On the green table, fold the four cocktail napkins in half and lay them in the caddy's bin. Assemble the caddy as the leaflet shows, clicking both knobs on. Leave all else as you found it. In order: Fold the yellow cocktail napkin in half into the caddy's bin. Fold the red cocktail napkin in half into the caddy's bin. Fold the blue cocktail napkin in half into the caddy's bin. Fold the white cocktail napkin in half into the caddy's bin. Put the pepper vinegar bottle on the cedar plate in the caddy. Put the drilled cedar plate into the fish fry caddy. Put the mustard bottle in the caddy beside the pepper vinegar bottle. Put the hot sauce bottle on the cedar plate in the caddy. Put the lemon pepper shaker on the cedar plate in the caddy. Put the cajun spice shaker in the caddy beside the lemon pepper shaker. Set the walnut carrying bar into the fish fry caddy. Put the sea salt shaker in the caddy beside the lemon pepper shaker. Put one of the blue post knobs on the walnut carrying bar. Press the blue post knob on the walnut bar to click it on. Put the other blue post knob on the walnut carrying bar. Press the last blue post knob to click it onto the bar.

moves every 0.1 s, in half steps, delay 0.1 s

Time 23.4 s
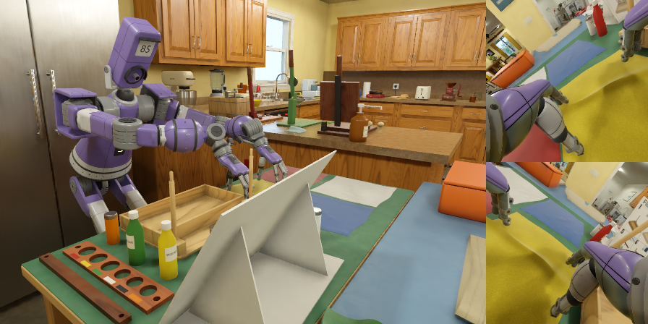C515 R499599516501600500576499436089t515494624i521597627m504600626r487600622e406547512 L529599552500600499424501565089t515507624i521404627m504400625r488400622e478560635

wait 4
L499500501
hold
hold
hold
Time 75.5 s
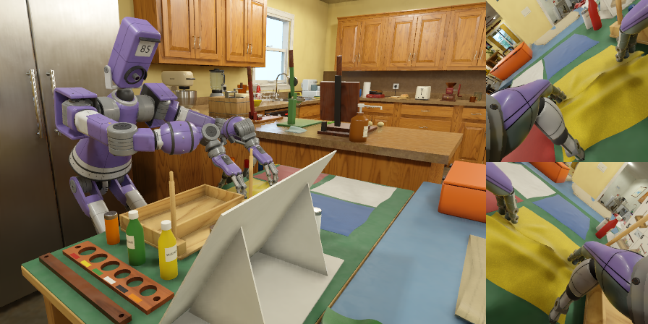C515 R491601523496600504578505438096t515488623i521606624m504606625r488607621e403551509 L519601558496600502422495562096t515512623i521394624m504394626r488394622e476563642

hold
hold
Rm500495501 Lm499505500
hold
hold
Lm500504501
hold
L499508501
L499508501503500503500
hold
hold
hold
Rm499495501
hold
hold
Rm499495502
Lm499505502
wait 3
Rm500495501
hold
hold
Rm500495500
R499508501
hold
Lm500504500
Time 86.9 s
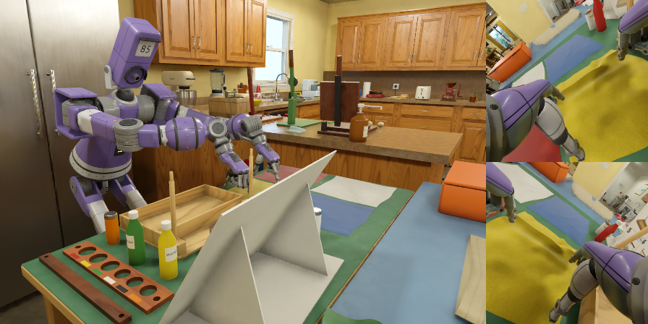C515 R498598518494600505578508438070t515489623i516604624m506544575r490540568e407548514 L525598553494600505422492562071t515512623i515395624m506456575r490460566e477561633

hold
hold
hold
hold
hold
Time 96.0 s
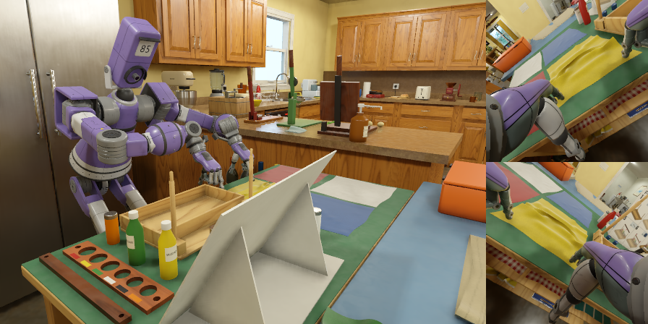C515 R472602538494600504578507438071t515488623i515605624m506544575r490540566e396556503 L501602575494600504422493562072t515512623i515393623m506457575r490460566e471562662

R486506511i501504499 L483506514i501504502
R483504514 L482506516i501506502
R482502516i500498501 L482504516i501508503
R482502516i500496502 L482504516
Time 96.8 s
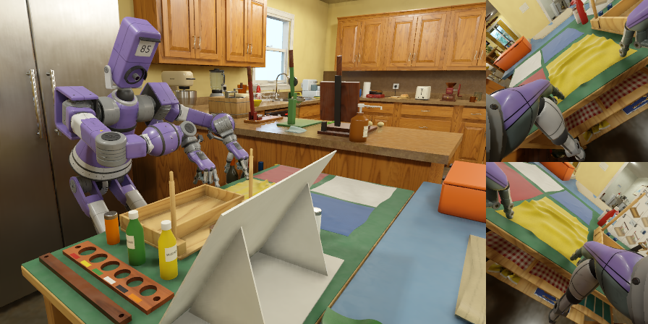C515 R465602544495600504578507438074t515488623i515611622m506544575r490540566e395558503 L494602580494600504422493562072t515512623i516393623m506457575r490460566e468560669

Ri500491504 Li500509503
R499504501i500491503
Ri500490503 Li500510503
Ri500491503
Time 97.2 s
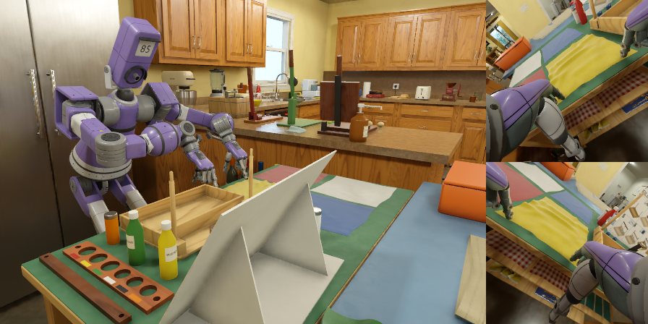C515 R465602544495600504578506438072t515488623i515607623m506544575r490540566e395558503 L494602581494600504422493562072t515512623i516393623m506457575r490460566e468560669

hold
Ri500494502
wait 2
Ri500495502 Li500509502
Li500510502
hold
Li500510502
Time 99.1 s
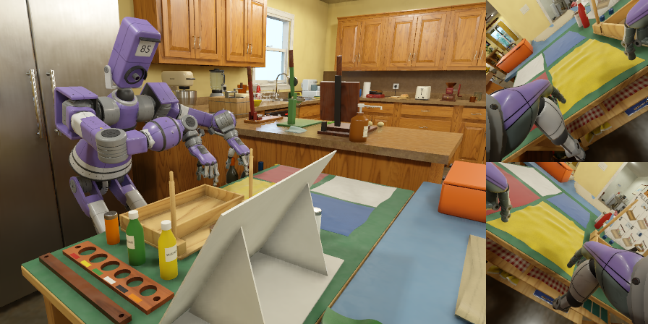C515 R470596540495600504578507438047t515504624i515590626m506544575r490540566e396554503 L499596576495600505422493562070t515512623i515398625m506457575r490460566e471561661

R570490443e516476510 L567492446497500497500i500498499
R570496443497500497500i500502500m500500501r500500501e517482514 L566496444i500499500
R567498446499500496500e520488517 L565500446499500496500
R558502453499500496500 L556502452499500496500
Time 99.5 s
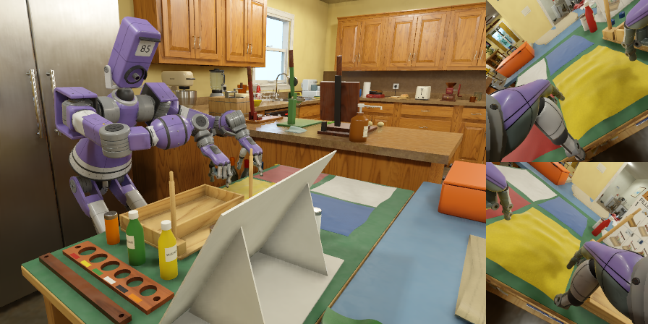C515 R484594528495600503578505438039t515510624i515585626m506544574r490541566e400550506 L512594565495600503422494562071t515512623i515394623m506457575r490460566e475562647

R553502457499500496500 L552502459497500494500
R546502461 L546502464
R539504469497500497500 L538506470
R530506476497500497500 L528506474
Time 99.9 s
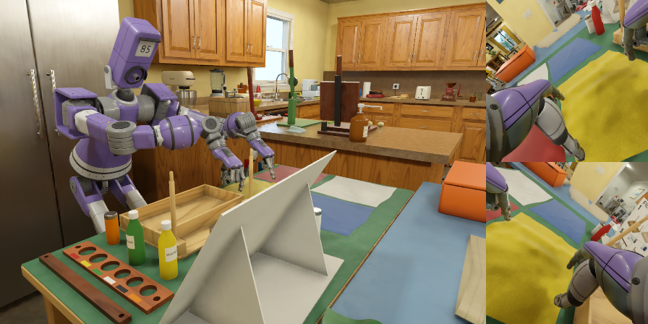C515 R494595520497600502578504438039t515510624i515584626m506544574r490541566e404549510 L523595557497600502422496562071t515512623i515395624m506457575r490460566e476563637

R522504480 L521504481497500497500
R513502490 L513502490
hold
L500500500
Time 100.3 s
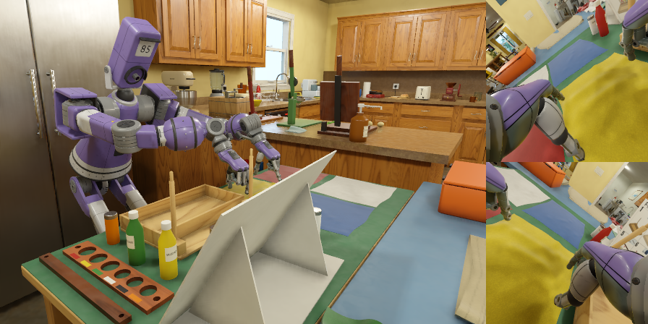C515 R498595517498600502578503438039t515510624i515584626m506544574r490541566e406549512 L527596553498600501422498562071t515512623i515395624m506457575r490460566e477563634

hold
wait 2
Li501500500m500500502
Li502500500m499499516r500502509
Li504499500m498480539r499493535
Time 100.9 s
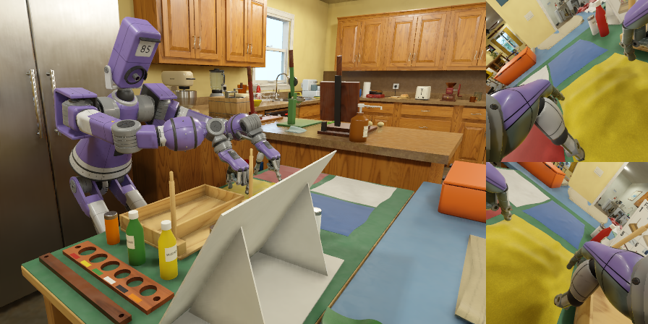C515 R498595517498600501578502438039t515510624i515584626m506544574r490541566e406549512 L527595553499600501422498562071t515512623i516396624m506457576r490460567e477563634

Li505498499m498456546r498467552
Lm499445533r498440544
Lm500458512r499446521
Lm500476501r499465503
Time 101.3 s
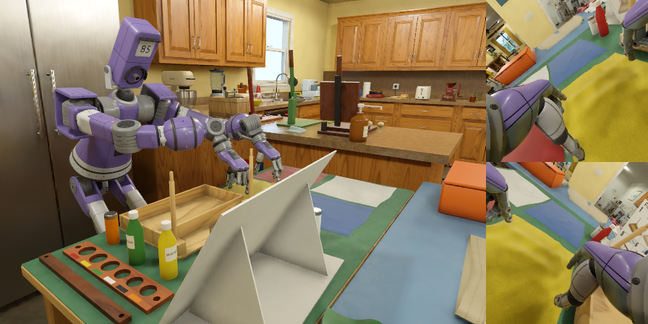C515 R498595517498600501578502438039t515510624i515584626m506544574r490541566e406549512 L527596553499600501422498562093t515512623i521398625m504410626r488418623e477563634

Lr500484498
hold
hold
R500502500 L500502500t500489502i500502500m500505500r500505500
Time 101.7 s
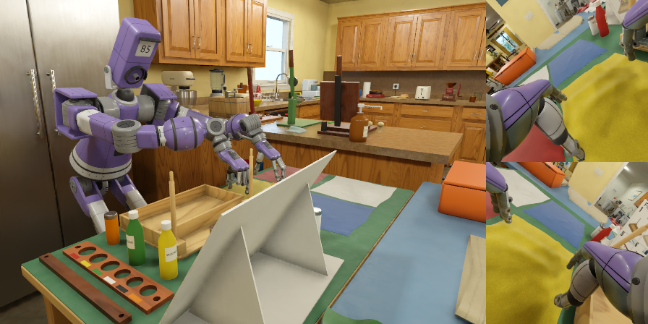C515 R498595517498600501578502438039t515510624i515584626m506544574r490541566e406549512 L527596553499600501422498562096t515512623i521398626m504394626r488394622e477563634

R501504499499500499500 L500504500t500484502i500508500m500510500r500511500
R501506499 L501506499t500484501i500508499m500511499r500512500
R500508500 L501508499t500488500i500506499m500511500r500511500
R500510500 L500508500t500496500i500507499m500512500r500511500
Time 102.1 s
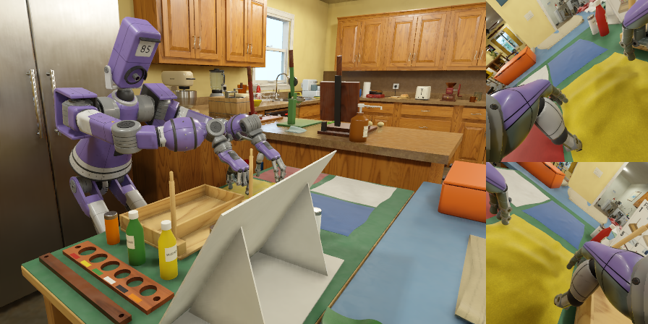C515 R498596516499600501578502438039t515510624i515584626m506544574r490540566e406550512 L527596553499600501422498562075t515496625i521408626m504405625r488405622e476563634

R500512500 L500510500t500496500i500504500m500505500r500505500
R501512499 L500510500i500504500m500505500r500505500
R501512499499500499500 L501512499i500501500m500501500
R500512500 L501512499499500499500t501490500i500505500m500503500
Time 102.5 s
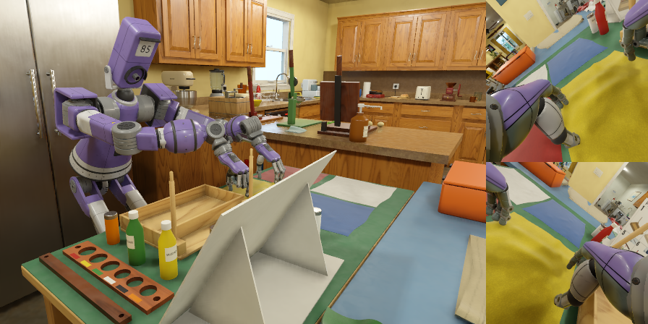C515 R498598516499600501578501438039t515510624i515584626m506544574r490541566e406551513 L527598553499600501422498562063t515491624i521413625m504413625r488413622e476564634

R500512500 L500512500t501500500i501500500m500501500
R500510500 L500508500t500492500i500505500m500504500e501496504
R500508500500500497500 L500506500t499504500i500501500m500501500
R500506500 L500504500i500501500
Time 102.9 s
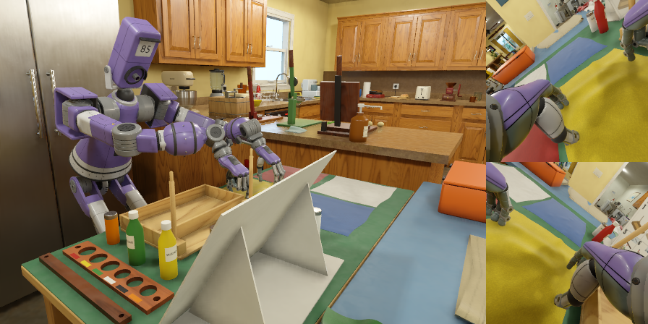C515 R498601516499600500578501438039t515510624i515584626m506544574r490541566e405552512 L527600553499600501422499562054t515486625i521416626m504416625r488415622e476564635

R501504499 L499506499t500505500
hold
hold
hold
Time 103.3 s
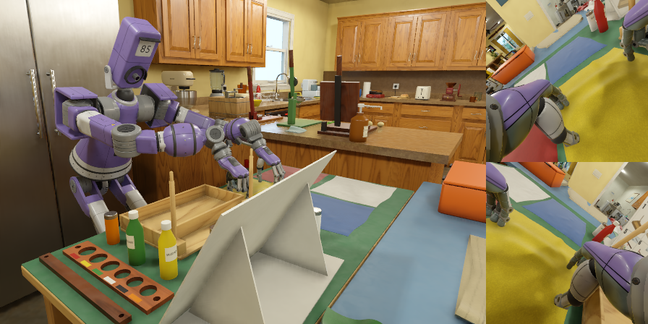C515 R499601516500600500578500438039t515510624i515584626m506544574r490541566e405553512 L527601553499600501422499562059t515490625i521416626m504416625r488415622e476564635

R500502500 L500502500
R500504500 L500504500
R500508500 L500508500
R500510500 L500508500
R500510500 L500510500
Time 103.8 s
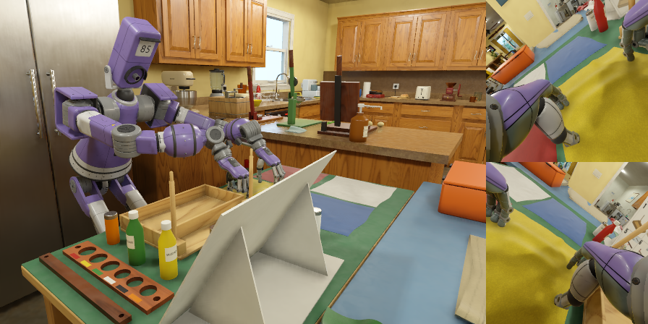C515 R499602516500600500578500438039t515510624i515584626m506544574r490541566e405553513 L527602553499600500422499562059t515490625i521416626m504416625r488415622e476565635

R500512500 L500510500
L500512500
Li500499500
Lm500499501
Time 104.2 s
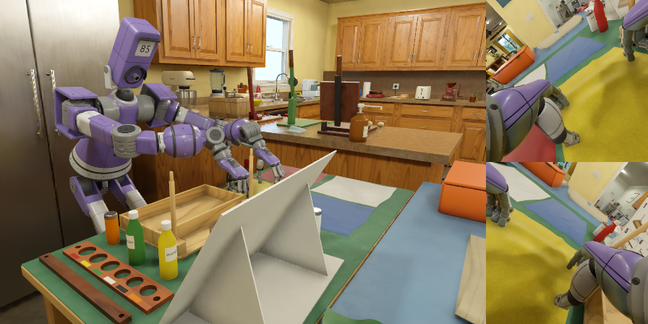C515 R499602516500600501578500438039t515510624i515584625m506544574r490541566e405553513 L527602553500600500422500562059t515491625i521416625m504416625r488415622e476565635

Ri500500499
hold
Rt500499500
Li500498500
Ri500500501 Lm500498501
R500510500500500503500
R500512500501500504500t501499501
Lt500501499
R499512499
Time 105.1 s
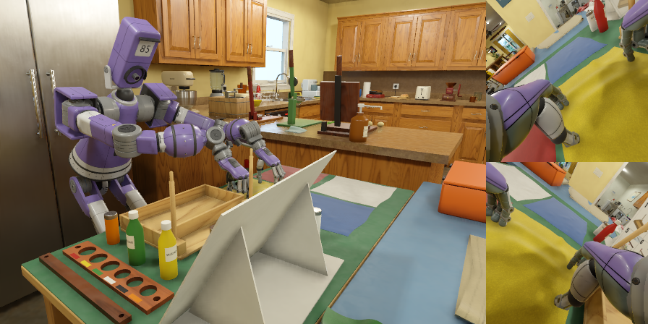C515 R499602516500600501578501438040t515508625i514585625m506544574r490541566e406553513 L527602553500600500422500562060t515490625i521415625m504416625r488415622e476565635

Ri501499500 Lm501498501
Rt500505500i501494500m500500499r500500499
Rt500513499i501486499m500500497r500500497 Lt500496501i500502500m500502501r500503500
Rt501525496i502474496 Lt500493501i500505500m500504501r500505500
Rt502536492i504464492m500500497r500500497 Lm500505501
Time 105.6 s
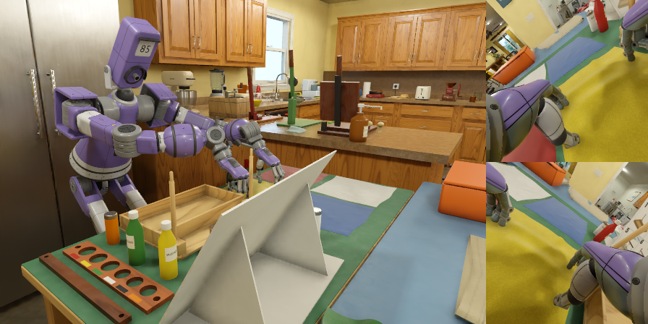C515 R499602516500600501578501438035t515513625i515581625m506544572r490541564e406553513 L527602553500600500422501562058t515490624i521416625m504417625r488416622e476565635

Rt503534490i505466489m500500497r500500497 Li500505500m500505500r500505500
Rt503530490i503478491m500500497 Lt500496500i500505500m500501500r500505500
Rt501518493i501487495m500500497r500500497 Li500505500r500505500
Ri501487495m500500497r500501497 Lt500496500i500505500r500505500
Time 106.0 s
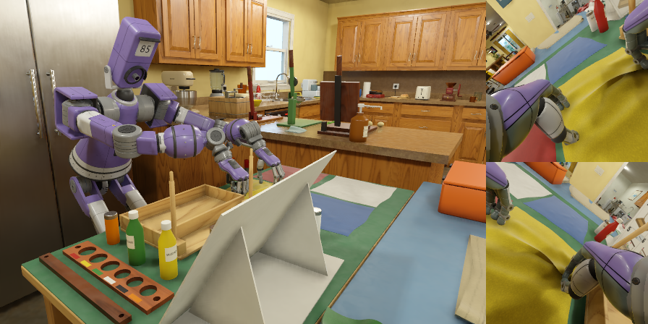C515 R498603516499600501578502438000t516541619i519550618m506544569r490541561e406554513 L527602553500600500422500562052t515487625i521421625m504417625r488423622e476565635

Rt502518493i502485494m500500497 Lt500496500r500505500
Rt502519492i501483492m500500497r500501497 Lt500495500i500506500r500505500
Rt503521491i503481491m500500497 Lr500505500
Rt503522490i504480490m500501498r500501498 Li500501499r500505500
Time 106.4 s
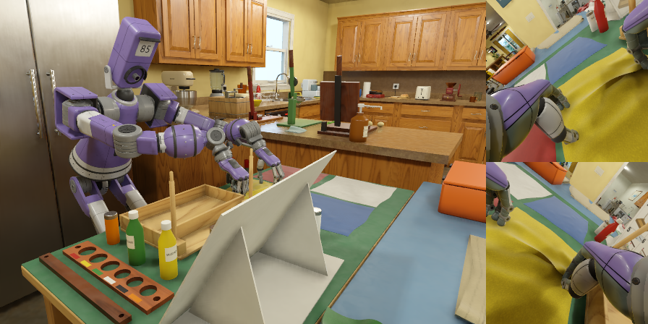C515 R499603517499600501578502438000t516541621i518550621m506544565r490542557e406553513 L527602553500600500422500562050t515485625i521422626m504418625r488429622e476565635

Rt503523489i504479489m500501498 Lt500495499r500506500
Rt503524489i504478488r500501499 Lt500494500i500501500r500506500
R500506497 Lm500500501r500506500
Rt504525488i505477487 Lt500495500i500499500r500506500
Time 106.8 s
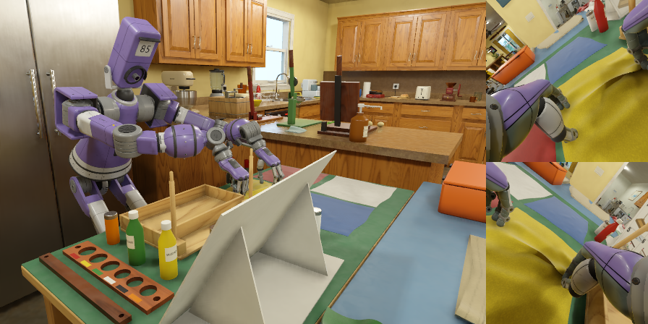C515 R499603517499600502578502438000t515542621i517550622m507545563r490543556e406553514 L527602553500600500422500562047t515482625i521423625m504417625r488436622e476565635

Ri505476487 Lt500494499r500506500
Lt500493499r500506500
Rt504526487i505476486 Lr500506500
Ri505476486 Lt500496500r500506500
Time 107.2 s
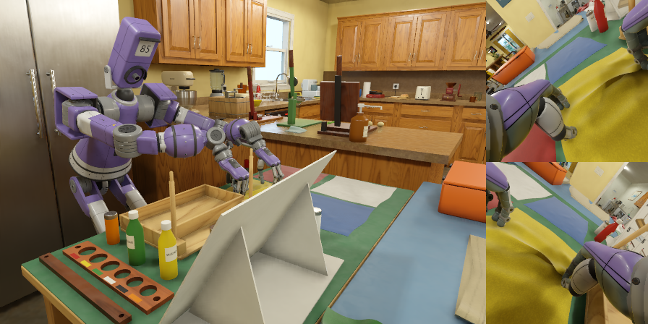C515 R499603517499600501578502438000t515541622i517549623m507545562r490543555e406553514 L527602553500600500422500562042t515477624i521422625m504417625r488443622e476565635

Lt500497500r500506500
Rt504527487i505475486 Lt500496500r500506499
Lr500505499
Ri505475485 Lt500495500
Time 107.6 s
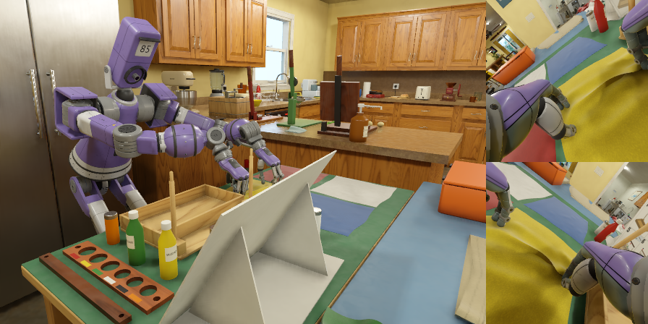C515 R499603517499600501578502438000t514542622i517549623m507545562r490543555e406553514 L527602553500600500422500562040t515475625i521422625m504417625r488451622e476565635

Rt505528486i505474485 Lt500495500
Lt500494500
Lt500493500
Rt505529485i505474484 Lt500493499
Lt500495499m500501500r499495501
Lt502482495i500508499m500505499r500473500
